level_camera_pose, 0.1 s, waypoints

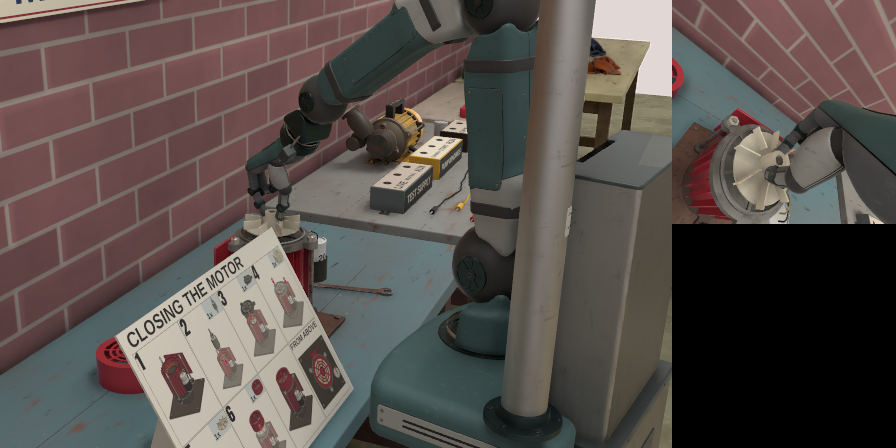R -97 491 1410, 7 99 9, -80 0 60, 10, tips 15 29 124, 15 63 125, 7 45 62. Base. Camera 720, 1 34 94, 100 -2 0
R476623602507599509420500560010t500500500i500500500m500500500 B500500500

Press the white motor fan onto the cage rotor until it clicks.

R476623603507599509420500560000t502515496i502486496
